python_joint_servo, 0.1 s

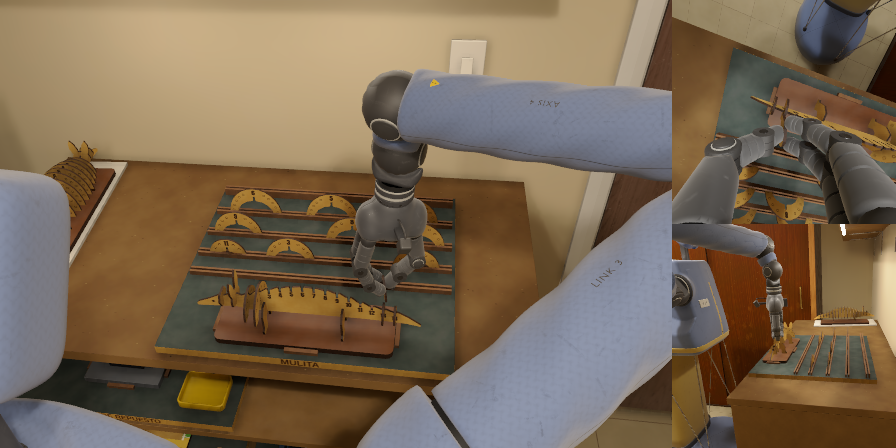R joints 129 49 -119 126 -73 23 59, 607 -250 137, -2 7 -100, -26 96 7, 0, tips 0 -10 176, 15 10 178, -15 9 178. Torso joints 587. Base. Camera -147 -307 905, 75 14 -65, 14 -99 -4
arm.servo_j([2.253, 0.852, -2.073, 2.202, -1.282, 0.398, 1.036])
arm.gripper.move(0.000)
arm.move_thumb(0.000, -0.010, 0.176)
arm.move_index(0.015, 0.010, 0.178)
arm.move_middle(-0.015, 0.009, 0.178)
torso.move(0.587)
base.move(0.000, 0.000, 0.000)

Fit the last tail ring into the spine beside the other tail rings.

arm.servo_j([2.239, 0.853, -2.043, 2.247, -1.274, 0.385, 1.317])
arm.move_thumb(0.000, 0.009, 0.166)
arm.move_index(0.015, -0.006, 0.171)
arm.move_middle(-0.015, -0.006, 0.171)
